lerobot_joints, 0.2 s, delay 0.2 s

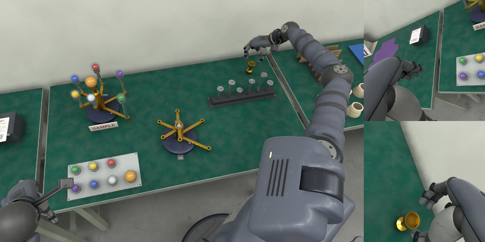R joints 88 73 -99 49 125 -54 -50, 555 -637 102, 0 0 -100, 97 26 0, 43, tips 14 18 124, 24 76 125, 7 76 125, -10 41 66, -21 39 60. L joints 61 73 -25 115 77 -97 31, 473 382 311, 0 0 -100, -100 0 0, 96, tips 15 12 123, 21 -106 124, 4 -106 125, -13 -107 122, -28 -104 102. Torso joints 649. Base. Camera 98 242 1008, 39 -36 -85, -67 -74 1
{"right_j1.pos": 87.7, "right_j2.pos": 72.9, "right_j3.pos": -98.9, "right_j4.pos": 49.1, "right_j5.pos": 125.0, "right_j6.pos": -54.4, "right_j7.pos": -50.4, "right_grip.pos": 45, "right_thumb_x.pos": 14.5, "right_thumb_y.pos": 17.6, "right_thumb_z.pos": 124.0, "right_index_x.pos": 23.8, "right_index_y.pos": 76.0, "right_index_z.pos": 125.3, "right_middle_x.pos": 6.6, "right_middle_y.pos": 76.0, "right_middle_z.pos": 125.1, "right_ring_x.pos": -9.9, "right_ring_y.pos": 40.5, "right_ring_z.pos": 66.0, "right_little_x.pos": -21.0, "right_little_y.pos": 39.1, "right_little_z.pos": 59.6, "left_j1.pos": 61.1, "left_j2.pos": 73.5, "left_j3.pos": -24.5, "left_j4.pos": 114.9, "left_j5.pos": 76.5, "left_j6.pos": -96.7, "left_j7.pos": 30.9, "left_grip.pos": 100, "left_thumb_x.pos": 15.1, "left_thumb_y.pos": 12.0, "left_thumb_z.pos": 123.1, "left_index_x.pos": 21.1, "left_index_y.pos": -105.7, "left_index_z.pos": 124.2, "left_middle_x.pos": 4.0, "left_middle_y.pos": -106.2, "left_middle_z.pos": 125.3, "left_ring_x.pos": -12.5, "left_ring_y.pos": -106.9, "left_ring_z.pos": 121.5, "left_little_x.pos": -28.1, "left_little_y.pos": -104.4, "left_little_z.pos": 102.2, "t1.pos": 649.2, "forward.pos": 0.0, "left.pos": 0.0, "turn_left.pos": 0.0}

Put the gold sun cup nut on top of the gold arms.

{"right_j1.pos": 82.1, "right_j2.pos": 71.7, "right_j3.pos": -97.7, "right_j4.pos": 47.5, "right_j5.pos": 128.3, "right_j6.pos": -51.0, "right_j7.pos": -53.0, "right_grip.pos": 33, "right_thumb_x.pos": 15.3, "right_thumb_y.pos": 23.5, "right_thumb_z.pos": 124.0, "right_index_x.pos": 23.8, "right_index_y.pos": 68.9, "right_index_z.pos": 125.3, "right_middle_x.pos": 6.6, "right_middle_y.pos": 69.0, "right_middle_z.pos": 125.1, "right_ring_x.pos": -10.0, "right_ring_y.pos": 40.6, "right_ring_z.pos": 66.2, "right_little_x.pos": -21.4, "right_little_y.pos": 39.1, "right_little_z.pos": 58.9, "left_j1.pos": 61.0, "left_j2.pos": 73.6, "left_j3.pos": -24.5, "left_j4.pos": 114.9, "left_j5.pos": 76.6, "left_j6.pos": -96.6, "left_j7.pos": 30.9, "left_grip.pos": 100, "left_thumb_x.pos": 15.1, "left_thumb_y.pos": 12.0, "left_thumb_z.pos": 123.1, "left_index_x.pos": 21.1, "left_index_y.pos": -105.7, "left_index_z.pos": 124.2, "left_middle_x.pos": 4.0, "left_middle_y.pos": -106.2, "left_middle_z.pos": 125.3, "left_ring_x.pos": -12.5, "left_ring_y.pos": -106.9, "left_ring_z.pos": 121.5, "left_little_x.pos": -28.1, "left_little_y.pos": -104.4, "left_little_z.pos": 102.2, "t1.pos": 649.2, "forward.pos": -0.2, "left.pos": 0.0, "turn_left.pos": 0.0}
